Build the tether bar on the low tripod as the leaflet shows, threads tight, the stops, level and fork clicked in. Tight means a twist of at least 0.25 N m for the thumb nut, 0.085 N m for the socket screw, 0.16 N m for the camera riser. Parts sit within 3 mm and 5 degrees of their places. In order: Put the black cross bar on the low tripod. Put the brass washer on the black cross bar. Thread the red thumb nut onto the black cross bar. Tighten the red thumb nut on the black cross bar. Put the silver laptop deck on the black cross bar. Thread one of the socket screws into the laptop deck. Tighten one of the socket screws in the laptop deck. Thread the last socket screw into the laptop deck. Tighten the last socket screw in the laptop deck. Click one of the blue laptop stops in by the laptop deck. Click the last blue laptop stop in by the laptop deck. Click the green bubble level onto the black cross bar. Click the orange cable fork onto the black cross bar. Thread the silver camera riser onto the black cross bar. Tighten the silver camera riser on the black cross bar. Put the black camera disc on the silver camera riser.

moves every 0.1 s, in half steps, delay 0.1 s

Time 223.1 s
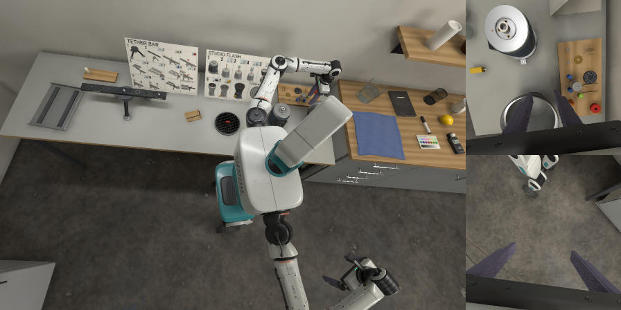C568 R643746214500600500583500555128e583702174 L653763447500600500501500600049e578696442

hold
hold
hold
hold
L497486505500494500500
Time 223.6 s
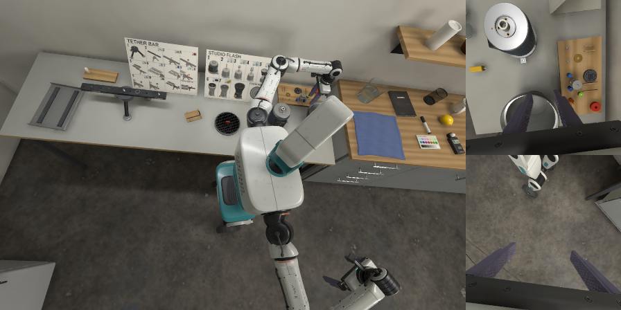C568 R643746214500600500583500555128e583702174 L653763447500600500501500600049e578697442

L492478515500484500500
L484502533500464500500
L476538551500446500500
L469556562500436500500
L468558563500432500500
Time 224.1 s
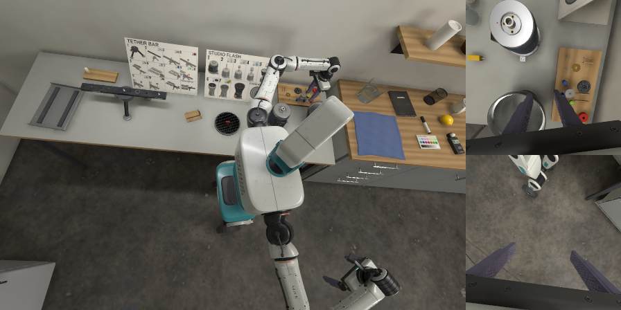C568 R643746213500600500583500555128e583702174 L650764454500600500476500597049e575698443

L469556562500432500500
L469556562500434500500
L469556562500434500500e496510498
L469554562500434500500
L472552559501436499500
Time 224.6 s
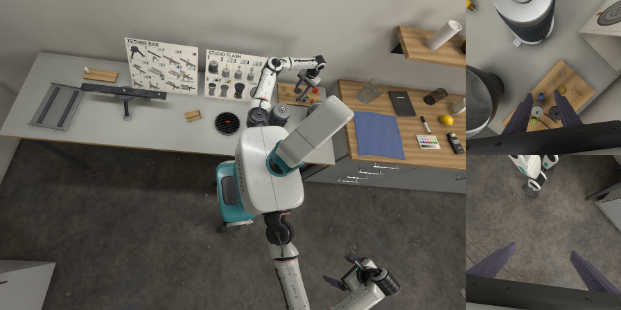C568 R643746214500600500583500555128e583702174 L641780471500600499422500562049e572702444

L474550555503440500500
L481542541501456501500
L489530526500474500500
L495516512501488499500
L498504504501496499500
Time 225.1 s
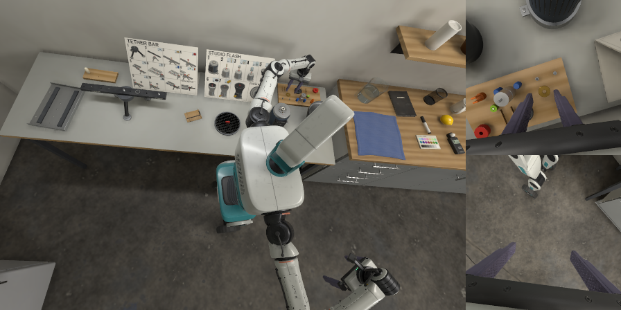C568 R643746214500600500583500555128e582702174 L635793485500600500402500518049e575708443

hold
hold
L501514499
L500528500
L500534500
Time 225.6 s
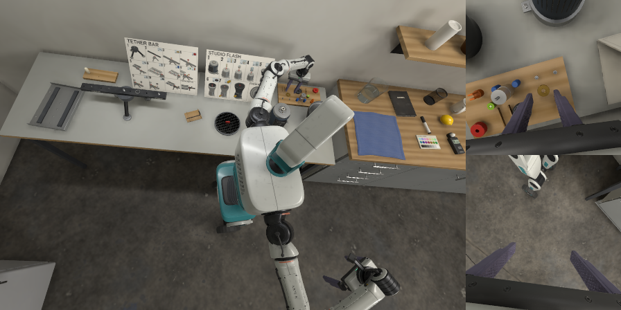C568 R643746214500600500583500555128e583702174 L635794485500600500402500517049e575708443

L500534500
L500532500
L500526500
L500514500
hold
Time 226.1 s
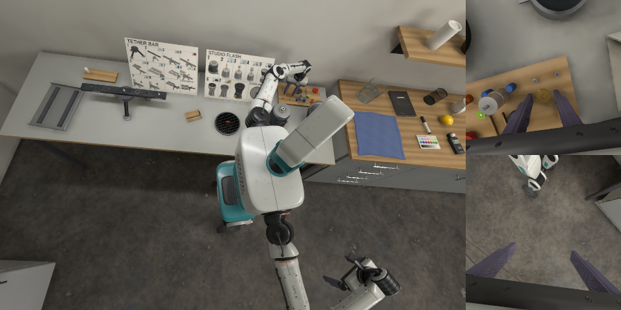C568 R643746214500600500583500555128e583702174 L635803485500600500402500518049e578712442

hold
L500502500500500500479
hold
hold
hold
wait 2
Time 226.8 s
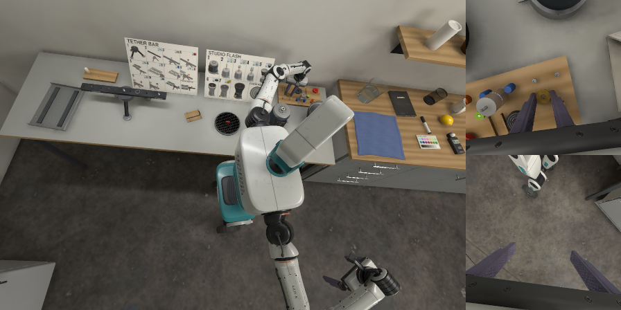C568 R643746214500600500583500555128e583702174 L635803485500600500402500518032e578712442

hold
L500502500500500500494
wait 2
L500482500
L500458500
L493432498500506500500
L484420491499514501500
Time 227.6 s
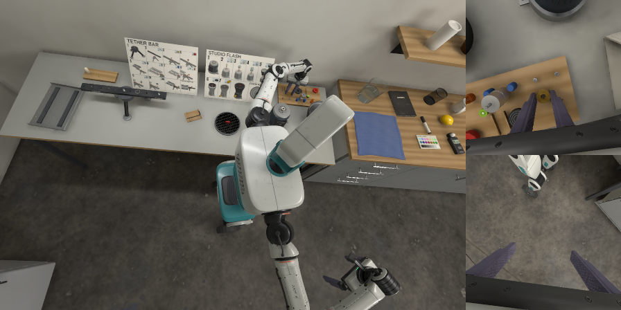C568 R643746214500600500583500555128e583702174 L635797485500600500402500518032e574708444

L466420482499526501500e434464519
L448426474500538500500e415472516
L439430471499544501500e413486510
L439432471499546501500e422496505
L444436470499546501500e429500501
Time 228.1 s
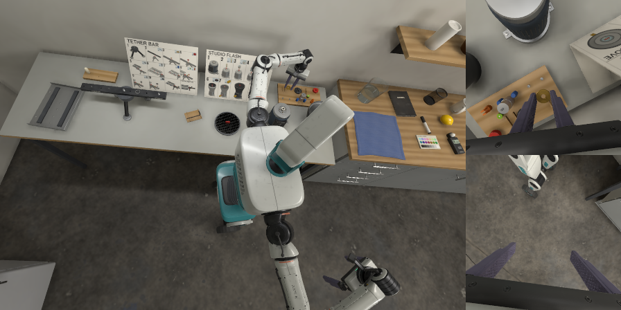C568 R643746214500600500583500555128e583702174 L624777480500600501410500544032e557703447

L446440473499542501500
L457454479499532501500
L471470486499522501500
L488484492499512501500
hold
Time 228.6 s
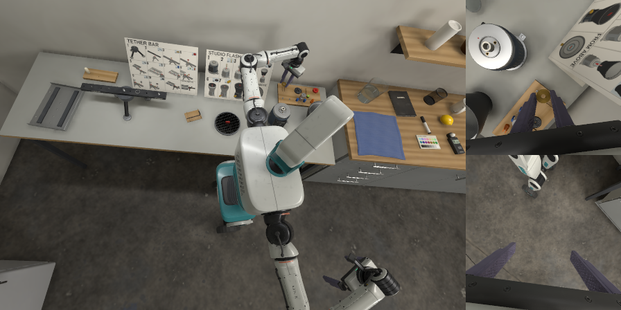C568 R643746214500600500583500555128e583702174 L611763473501600501431500572032e541703447

L500500500499500501500
hold
B499500501
B495500504
B487500510
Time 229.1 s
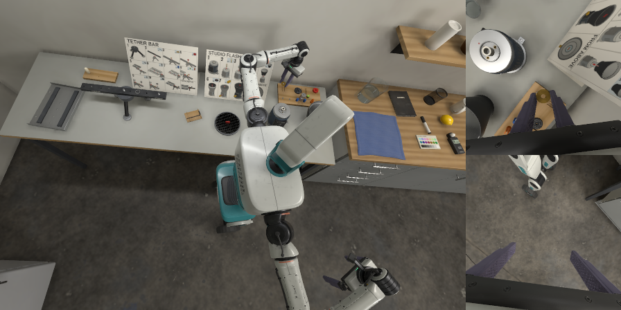C568 R643746214500600500583500555128e582702174 L611763473500600500431500573032e540703447

B477500517
B468499525
L496498501 B460499531
R500500500 L497498500 B454498537
B447498542
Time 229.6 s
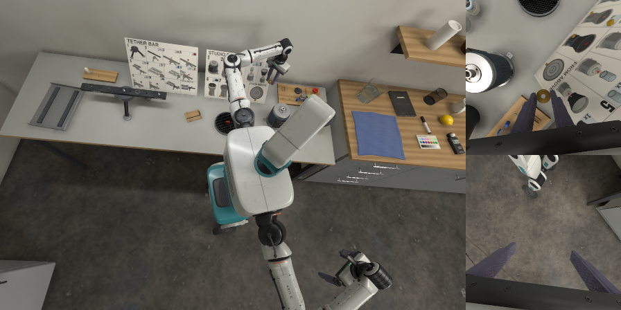C568 R635746220500600500578500562128e578702175 L580763476500600500425500566032e508703442

L497500500 B442498547
R497498500 B437497550
R499498501 B434497552
R500500500 B433497553
B433496554
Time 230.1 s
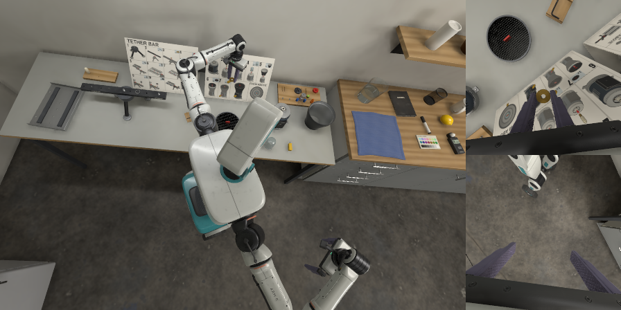C568 R619746229500600500567500575128e571702176 L521763472500600500415500553032e460703429

B433496554
B435497552
B439497549
B444497545
B449498541
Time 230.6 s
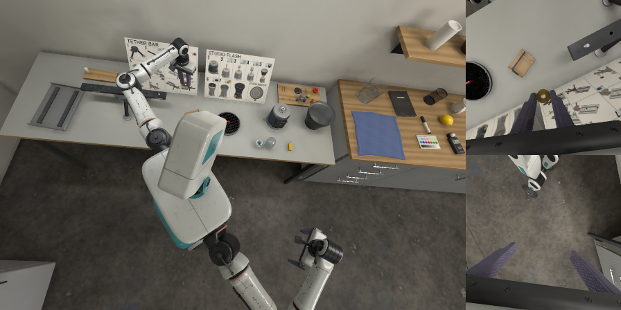C568 R596746237500600500549500587128e560702175 L447763453500600500406500533032e394703394

B455499535
B463499529
L503500500 B471499523
R503502500 B480500517
R501502499 L504500502 B489500509
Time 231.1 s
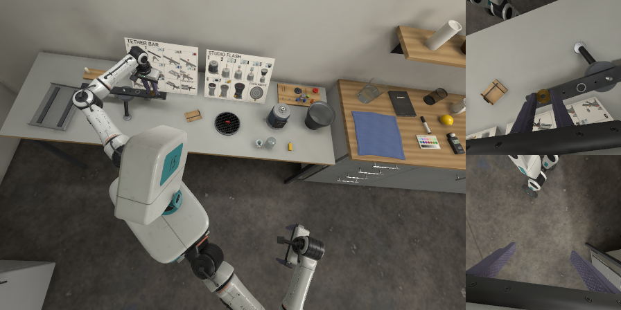C568 R584746239500600500539500592128e556702173 L413763437500600500403500522032e369703376

hold
hold
hold
hold
hold
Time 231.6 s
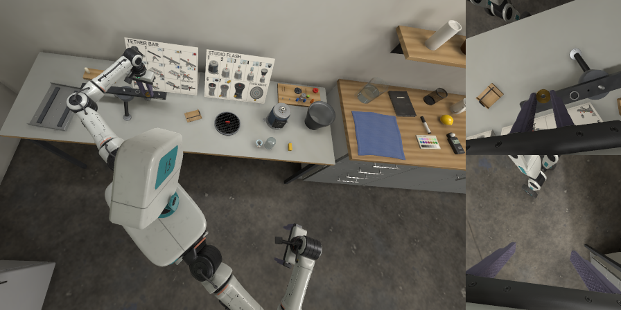C568 R583746239500600500537500593128e555702173 L409763435500600500402500521032e366703373

hold
hold
L490484504
L474472507500496500500
L445490517500492500500
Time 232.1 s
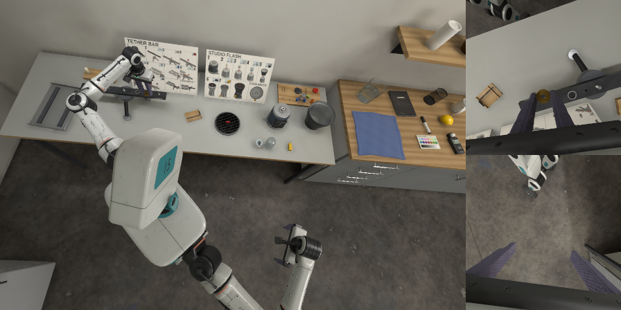C568 R582746239500600500537500593128e555702173 L406760435500600500402500520032e366703373

L416518526500490500500
L402530531500488500500
L399532531501488501500
L403530530501488501500
L409528527501490501500
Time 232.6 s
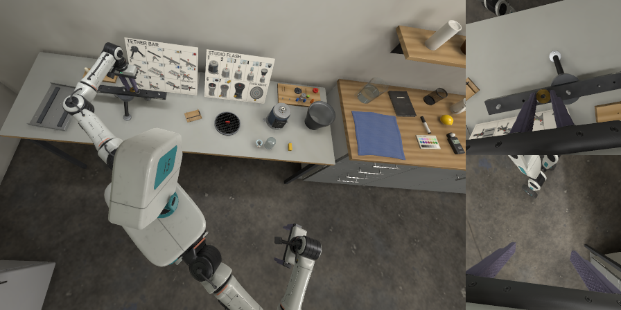C568 R582746239500600500537500593128e555702173 L383766443501600499401501510032e363704371

L429526520501492501500
L454522514503494503500
L478510509
L494502502
hold
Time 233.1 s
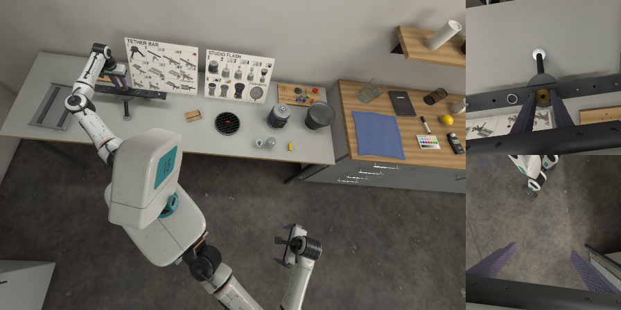C568 R582746239500600500537500593128e555702173 L369771447500600500400500505032e365704372

hold
L500502500
L500508500
L500512500
L500512500499500499500
L500510500
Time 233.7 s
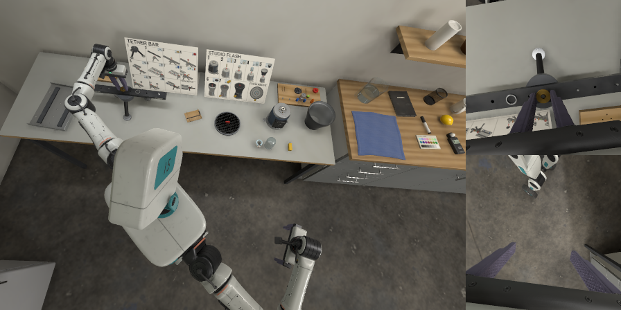C568 R582746239500600500537500593128e555702173 L369773447500600500400500505032e365704372

L500510500
L500510500
L501510499
L501506499
L500502500
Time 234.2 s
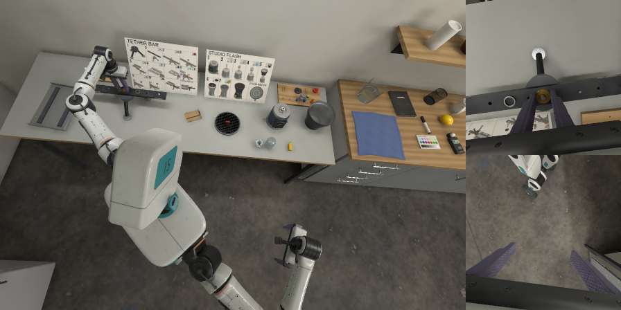C568 R582746239500600500537500593128e555702173 L370775447500600500400500505032e365704372

hold
hold
L500500500500500500512
hold
hold
hold
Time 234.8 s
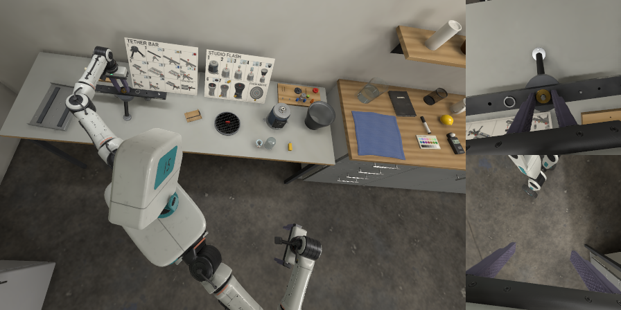C568 R582746239500600500537500593128e555702173 L369775447500600500400500504044e365704372

L500494500
L503474497
L513454494500502500503
L535440482500504500500
L557432471500506500503
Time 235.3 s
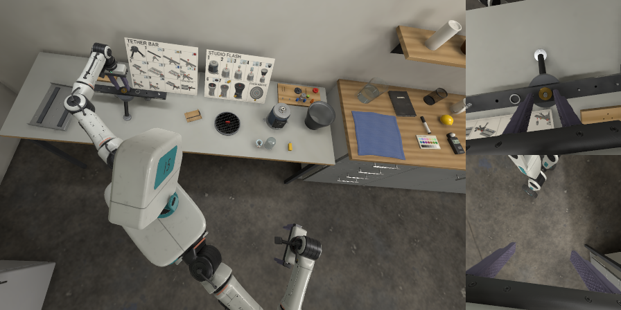C568 R582746239500600500537500593128e555702173 L372768446500600500400500505047e364704372

L566428463500508500500
L570430462500508500503
L569432463497506500500
L563436466497506500500
L548450473499506499500
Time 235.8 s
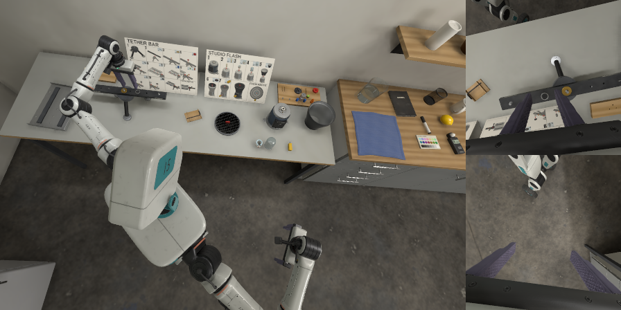C568 R582746239500600500537500593128e555702173 L391747435500600501401500512053e362703369

L534468481499504499500
L519484491
hold
hold
hold
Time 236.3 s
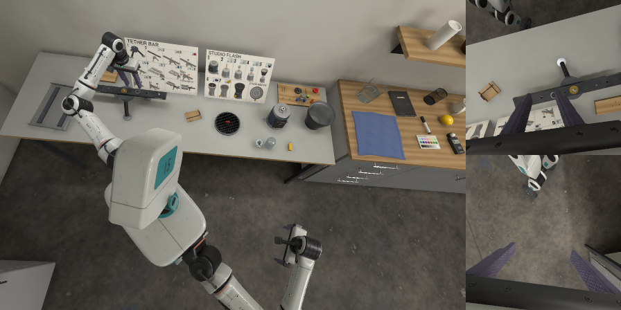C568 R582746239500600500537500593128e555702173 L396743432500600500401500514053e363703370

B502500498
B509500487
B521499470
R503502500 L505502503 B530499458
B530499458
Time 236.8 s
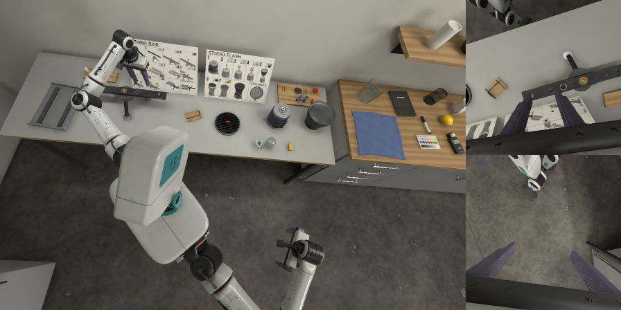C568 R585746235501600500543500590128e554702171 L410743439501600500402501520053e371703377

B522500470
L495498497500500500500 B509500488
R497498500 L492498497 B504500497
R497498500 B509500495
B518500489
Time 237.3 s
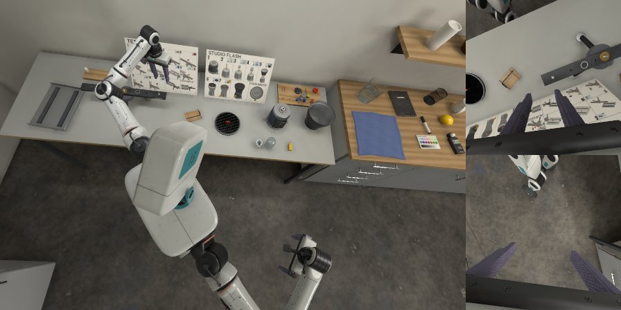C568 R589746230501600500550500587128e554702168 L431743448500600500404500528053e391703391

B526499484
B533499479
L503500500 B539499475
B544499472
B549499469
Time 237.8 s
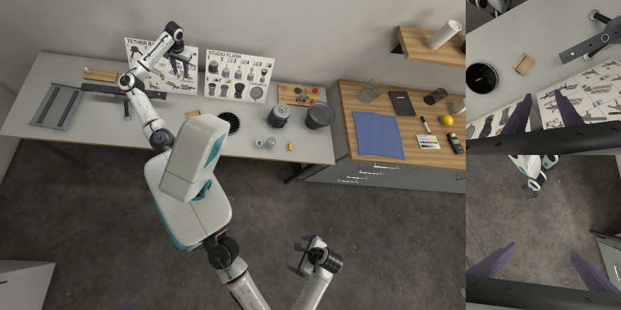C568 R600746230500600500556500583128e559702170 L459743458500600500406500535053e410703403

B554498466
B559498463
R501502499 B562498461
B565498459
B568497457
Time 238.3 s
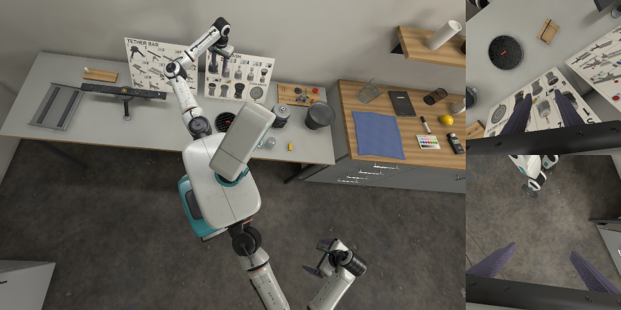C568 R620746227500600500567500574128e570702174 L513743473500600500412500548053e455703424

B570497455
B570497455
B570497455
L500498500 B570497455
R499500499 B570497456
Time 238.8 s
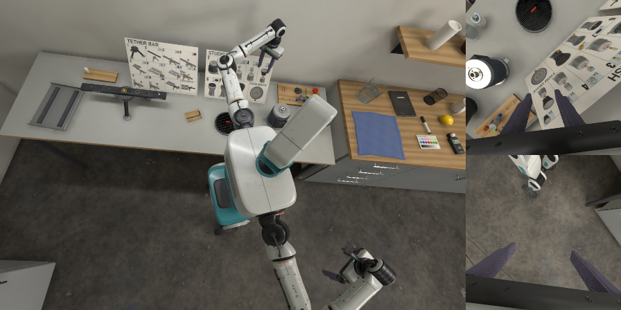C568 R644746220500600500579500562128e586702176 L580743481500600500422500562053e515703442

B568497457
B565498459
B562498461
B558498463
B553498466
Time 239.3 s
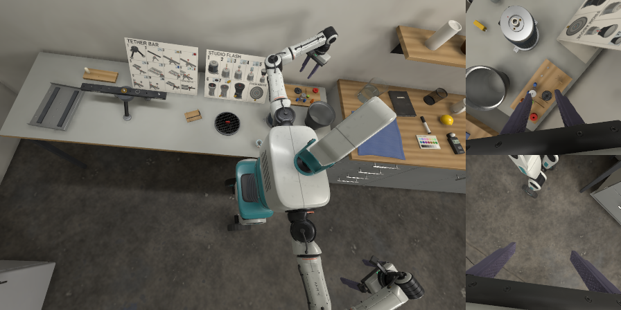C568 R665746209500600500588500548128e600702175 L644743477500600500433500574053e574703450

R500500500 L499500499 B549499469
B544499472
B538499476
B531499480
L496498501 B525500484
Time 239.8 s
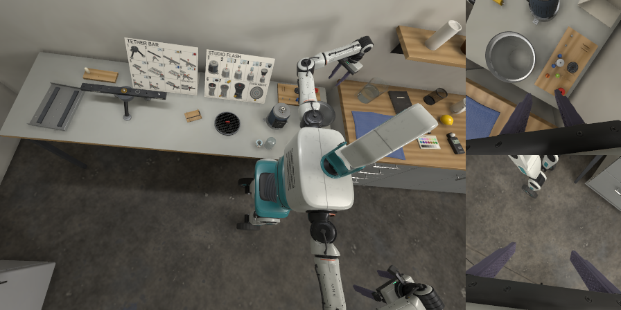C568 R679746200500600500593500538128e612702173 L689743468500600500442500581053e622703449

B518500489
B511500493
R500500500
hold
hold
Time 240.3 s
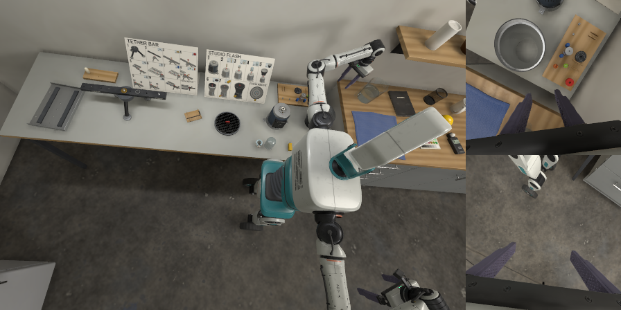C568 R681746198500600500594500535128e614702173 L697743466500600500444500583053e630703448

hold
hold
hold
hold
L495514512500488500500
L490532528500476500500
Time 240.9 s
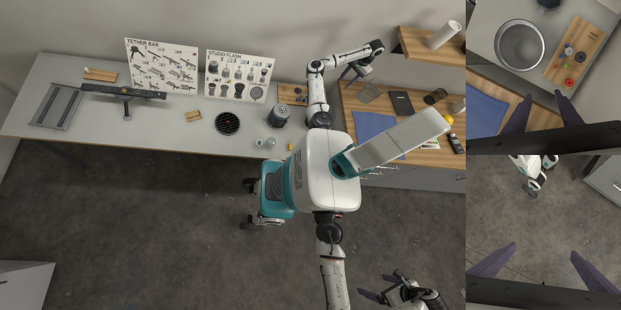C568 R681746198500600500594500535128e614702173 L697743466500600500444500583053e630703448

L485550543500464500500
L483560553500454500500
L480566558500448500500
L479568561500448500500
L479568561501448499500
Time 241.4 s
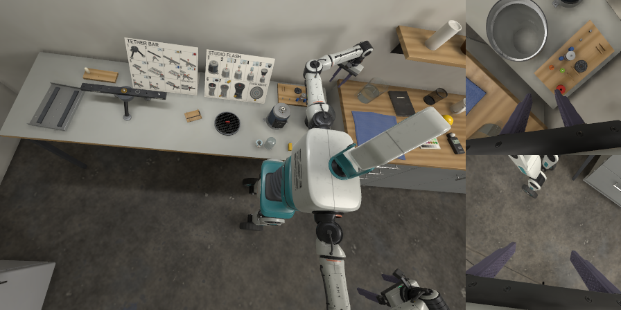C568 R681746198500600500594500535128e614702173 L693759480500600499415500552053e626703448

L479568561501448499500
L480572558503450500500
L483574553503454500500
L489578536501468499500
L495576518501484499500
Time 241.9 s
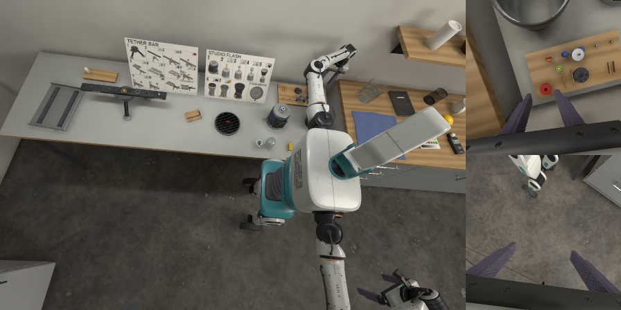C568 R681746198500600500594500535128e614702173 L688779495500600500400500509053e631704448

L498562507
L500544500
L500522500
hold
hold
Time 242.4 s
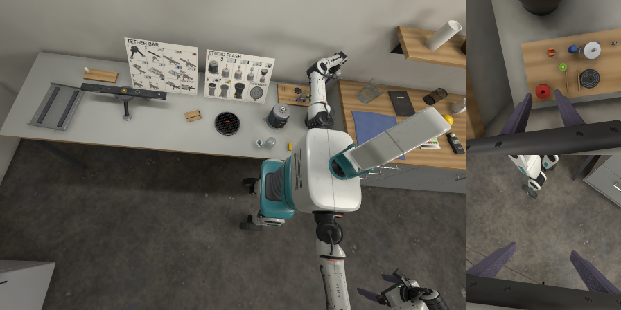C568 R681746198500600500594500535128e614702173 L687791497500600500400500504053e633705448

L501512499
L501528499
L501536499
L500536500
L500530500
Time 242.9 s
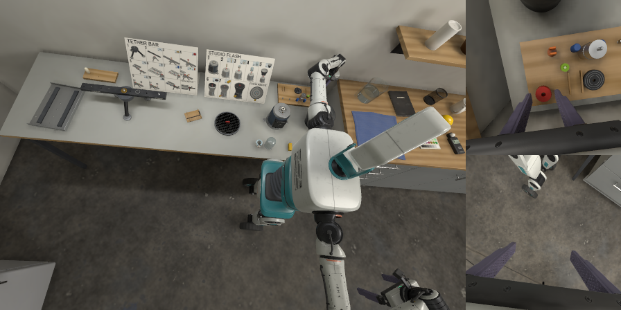C568 R681746198500600500594500535128e614702173 L688797496500600500400500505053e636706447

L500524500
L501514501
hold
L500500500
L500500500500500500460
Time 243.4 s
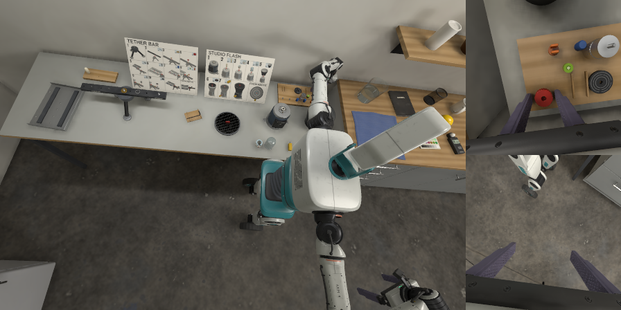C568 R681746198500600500594500535128e614702173 L688802497500600500400500505053e638707447

L500500500500500500460
L500500500500500500460
hold
L500498500500500500460
L500500500500500500490
L500500500500500500490
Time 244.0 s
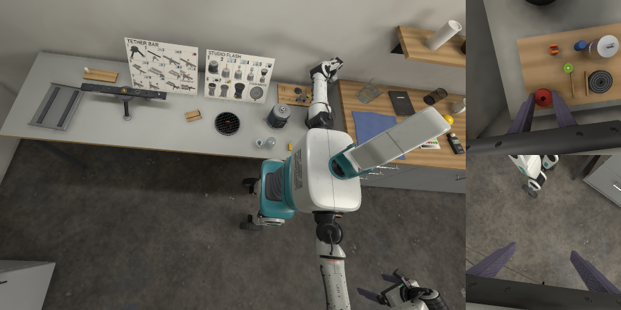C568 R681746198500600500594500535128e614702173 L688802497500600500400500505038e638707447

L500500500500500500490
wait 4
L503480495499498501500
L507460483499496501500
L518452460500490500500
L531452435500482500500
L539452423500478500500
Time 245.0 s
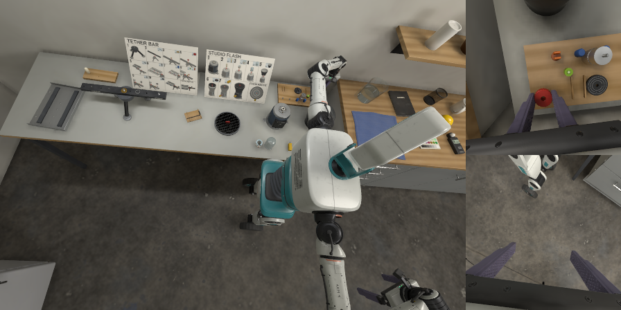C568 R681746198500600500594500535128e614702173 L691793490500600500400500499038e631704448

L540452422500478500500
L539452420497478500500
L539452420497478500500
L540452419499478501500
L540454419499478501500
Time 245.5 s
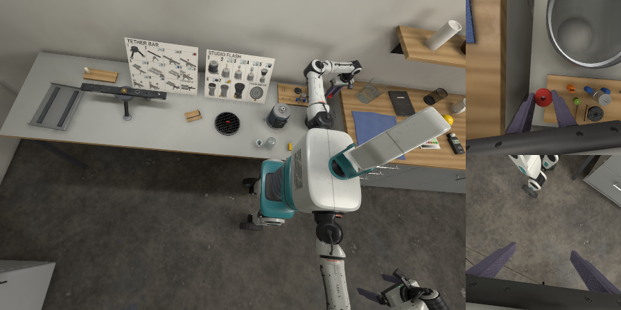C568 R681746198500600500594500535128e614702173 L701780468500600501403500478038e630703448

L542454420500478500500
L540452422499478499500
L539454423497478500500
L535458428499480501500
L527466444500484500500
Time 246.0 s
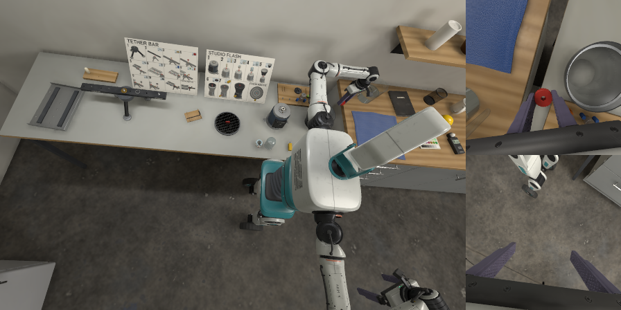C568 R681746198500600500594500535128e614702173 L712767446500600500409500458038e638703447

L519476461500488500500
L510488481
hold
hold
hold
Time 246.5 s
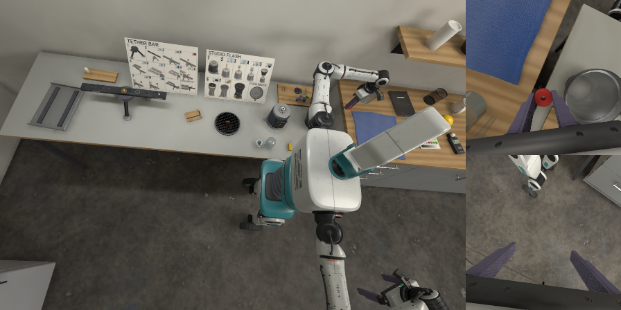C568 R681746198500600500594500535128e614702173 L715762439500600500413500451038e641703447

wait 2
B497500501
B491500503
B485500505
B479500507
B473500508
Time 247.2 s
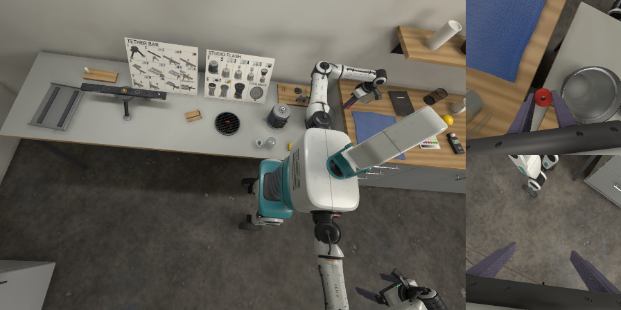C568 R679746199500600500593500536128e612702173 L711763440500600500413500451038e636703447

B468500510
B463499512
B457499514
B452499515
B448499517
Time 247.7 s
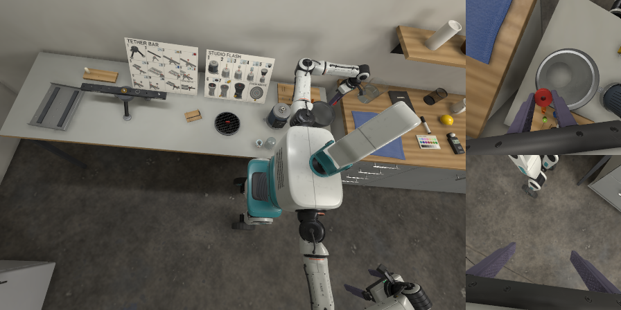C568 R665747203500600500592500540128e599702174 L687763445500600500415500447038e612703449

B445499518
B441499519
B438499520
B435499521
R500500500 B432499522
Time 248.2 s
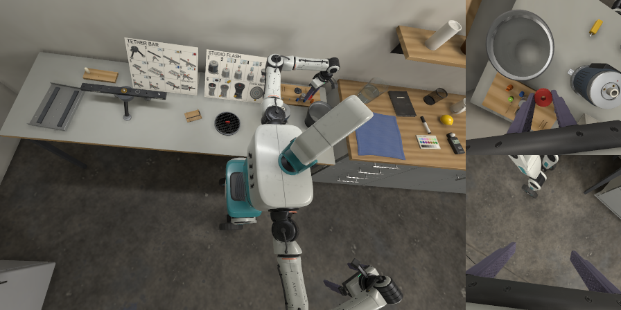C568 R641746208500600500589500546128e577702175 L645763452500600500419500441038e570703450

B430499523
B429498523
B429498523
B428498523
B428499523
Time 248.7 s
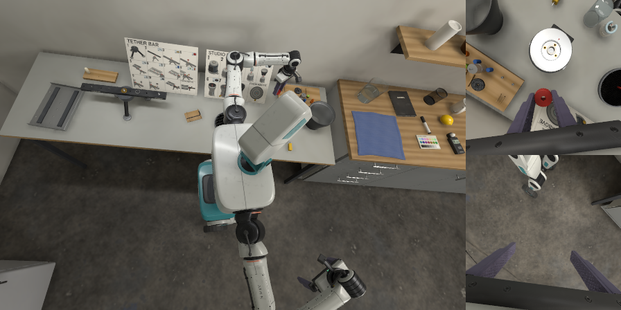C568 R608746213500600500584500555128e545702174 L589763456500600500425500434038e509703447

B429499523
B430499523
B432498522
B434498521
B437499521
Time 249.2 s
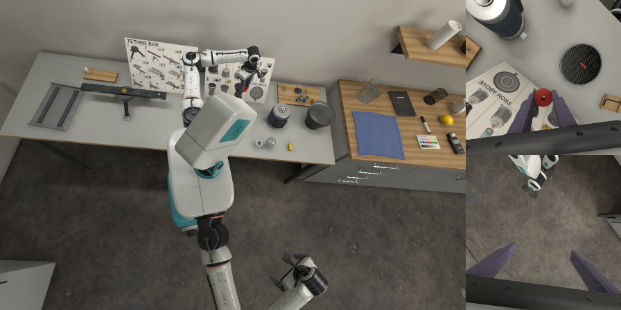C568 R577746215500600500579500562128e518702171 L537763455500600500431500427038e459703439

L500500500 B440499520
B443499518
L501500499 B447499517
B452499516
B457500514
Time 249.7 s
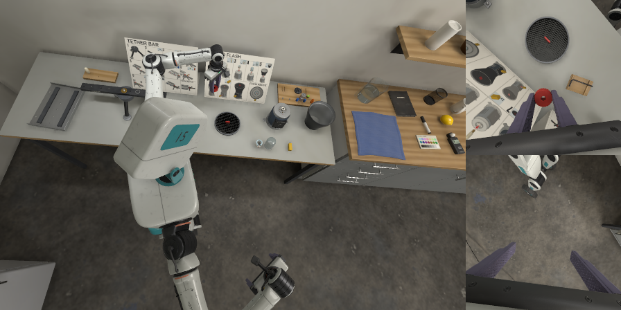C568 R552746215500600500574500567128e498702166 L495762451500600500437500423038e420703430

B462500512
R500500500 B467500511
B472500509
B478500507
B484500505
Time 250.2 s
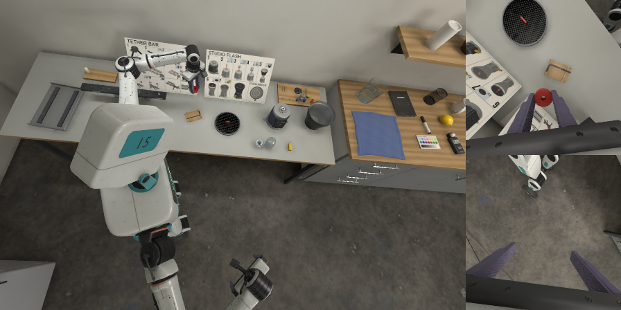C568 R538746213500600500571500571128e486702163 L470762447500600500440500420038e398703424

B490500504
hold
B500500505
B502500513
B504500525
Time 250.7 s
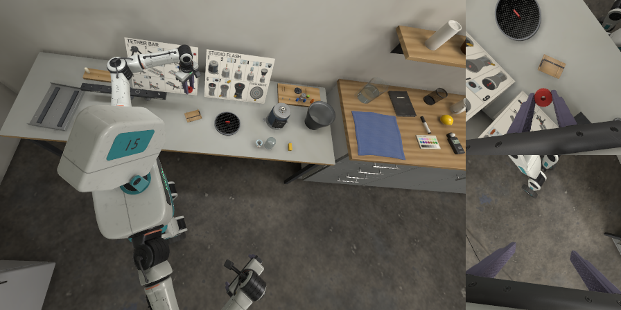C568 R536746215500600500570500572128e487702164 L464763447500600500441500419038e393703422

L499500501 B505500535
R503500503 L499500501 B507500544
B508500553
L499500501 B509500561
B510501566
